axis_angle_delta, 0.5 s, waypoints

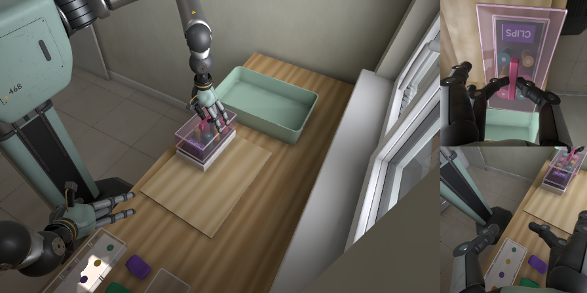R 424 -158 253, -38 68 -63, 87 49 1, 52, tips 0 -35 145, 23 103 129, 0 34 146, -23 101 131. L 488 322 180, 7 0 -100, -99 11 -7, 7, tips 0 12 143, 23 -78 145, 0 -13 145, -23 -77 145. Base. Camera 859 -334 923, -27 58 -77, 88 47 4

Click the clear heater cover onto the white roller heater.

right position: 0.0 0.0 0.0; rotation: 0.99 0.14 -0.04 0.1; gripper: 5.3; thumb: 0.0 -0.1 0.0; index: 0.0 0.0 0.0; middle: 0.0 0.0 0.0; ring: 0.0 0.2 -0.1
left position: -0.1 0.0 -2.5; rotation: -0.37 -0.92 0.08 0.1; gripper: 0.0; thumb: 0.0 -2.8 -1.8; index: 0.0 0.0 0.0; middle: 0.0 4.2 -3.0; ring: 0.0 -0.1 0.0
base: 0.0 0.0 0.0
